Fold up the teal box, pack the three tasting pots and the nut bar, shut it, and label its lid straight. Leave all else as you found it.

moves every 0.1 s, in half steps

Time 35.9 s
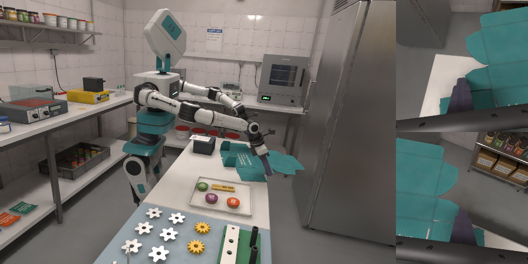C519 R596641509547588497500497400000e491567501 L595641597546588504502503400000e531573662

R501468512 L500468490
R499468515 L501468485
R500468518 L500468482
R501482512
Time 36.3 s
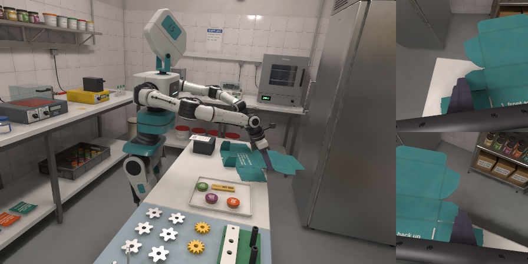C519 R596635511547588497500497400000e491564501 L595635595546588504502503400000e531570660

R501504498 L499502502
R500524484 L500522516
R501534477 L499532523
R500530484 L500530516
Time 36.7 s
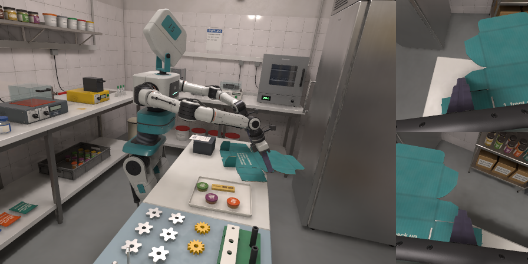C519 R596638508547588497500497400000e491566501 L595638598547588503502503400000e531571663

R500520500 L500522500
R498508511 L502508489
R499494513 L499492486
R500476516502498500500 L500476484498500499500
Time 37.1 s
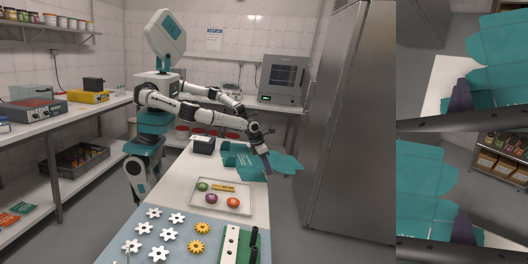C519 R596640509547588497500497400000e491567501 L595640597546588504502503400000e531573662

R500466525508496500500 L500466475494502499500
R500466535513496501500 L500462465487504499500
R501470545517496502500 L501468454482506500500
R499478556519494502500 L501478446480506501500
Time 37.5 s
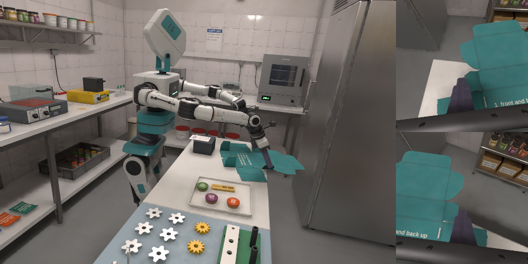C519 R596632514547588505502504400000e490564500 L595632592547588496501496400000e531570662

R500490560519494502500 L500490440480506501500
R500498551521494501500 L503496446482504500500
R498504552521494501500 L502504450479506499500
R499516546517496502500 L501514454484506500500
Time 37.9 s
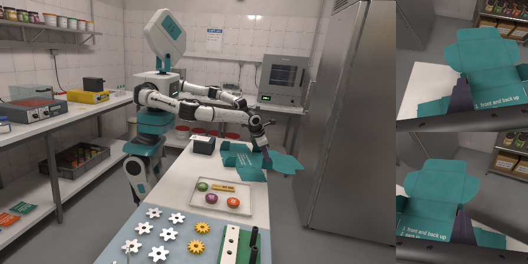C519 R596631526546587520506519402000e491566501 L595631579546587482496481402000e531572659

R500526541 L501524463490502500500
R499530531 L500530467
R499532523 L500534475
R499530515 L503530485
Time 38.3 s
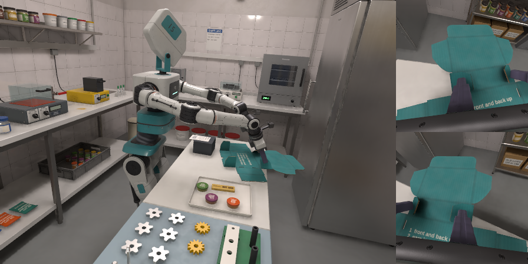C519 R596637534545586523507523403000e492570503 L595637572546586477496477403000e529575654

R500526508 L500526492
R499518504 L499518496
R500510500
R500506500
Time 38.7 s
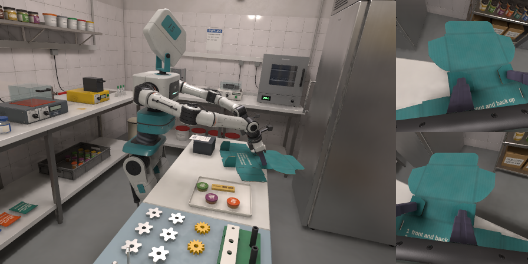C519 R596641535546586523507523403000e492571504 L595641571546586477496477403000e529577652

hold
hold
R500458482 L500456518
R497412464503506503500 L496412534499498504500
R484404459508532508500e480440470 L480408527489480515500
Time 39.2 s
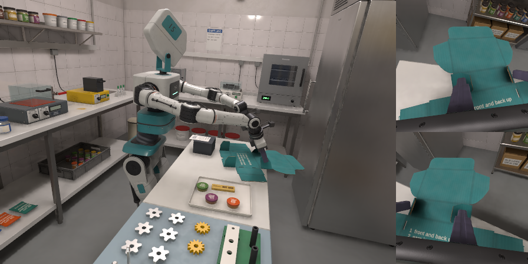C519 R596632531545586523505523403000e491567502 L595632575545586477497476403000e530573657

R461430466514556515540 L459438508482462529540
R441456477516568517540 L445466485477452541540
R423470490517570519540 L436484466475448543540
R415478496517570519540 L430490457475448543540
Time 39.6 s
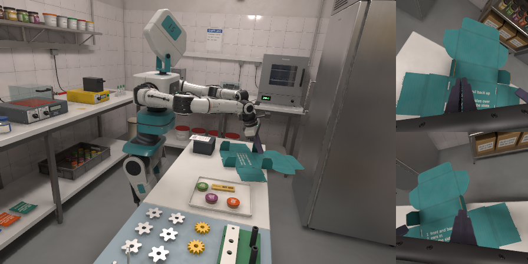C519 R583620526543589512458532415000e483556493 L584623573529593476536466413014e530570656

R413482496517570519540 L430490455473448543540
R413496496517570521540 L432490457473446543540
R413508496519570520540 L433490454473446543535
R410516495517572521500 L435490452473446543500
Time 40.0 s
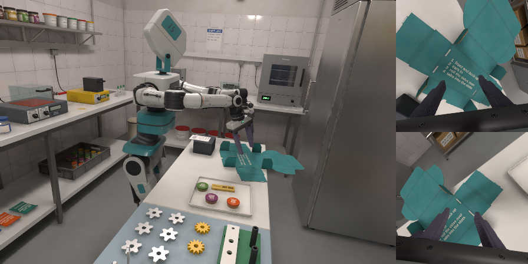C519 R564619526535593503418533453075e475552487 L568620563510593465577471443090e529573653

R412520494517568519500 L435492452473448543500
R430520498514556515500 L441506451473448543500
R448516498512542514500 L450522448475448541500
R471508499506524509500 L461538448478452538500
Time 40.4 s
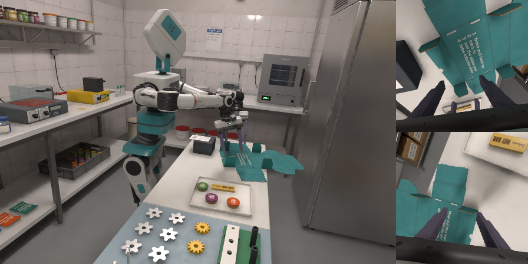C519 R548622525526597500403526495076e469553483 L555621552498586449598492483090e528582653

L469546450481462531500
L476542459488478517500
L483534471495492505500
L490518484
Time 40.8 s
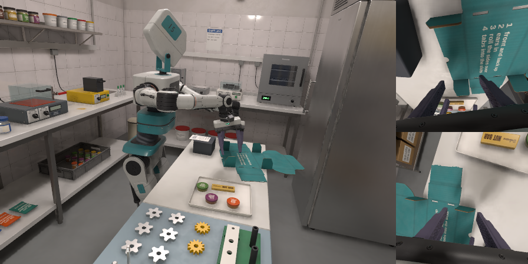C519 R547623525524597500403524499076e469553483 L549630543495581441600507502090e524590651

hold
hold
hold
R500502500
hold
